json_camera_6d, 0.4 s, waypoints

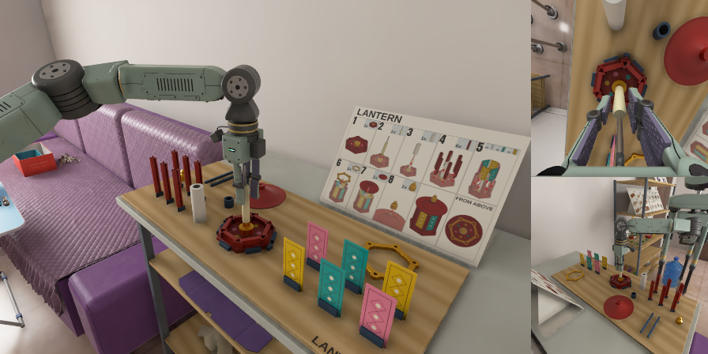R -47 37 734, 0 90 44, 52 -37 77, 28. Base. Camera 480, 0 -90 -43
{"arm": {"position": [-0.047, 0.037, 0.734], "rotation": [-0.853, -0.226, 0.470, 0.522, -0.371, 0.768], "gripper": 0.028}, "base": [0.000, 0.000, 0.000]}

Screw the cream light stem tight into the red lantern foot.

{"arm": {"position": [-0.047, 0.037, 0.734], "rotation": [-0.911, -0.180, 0.371, 0.412, -0.394, 0.822], "gripper": 0.000}, "base": [0.000, 0.000, 0.000]}
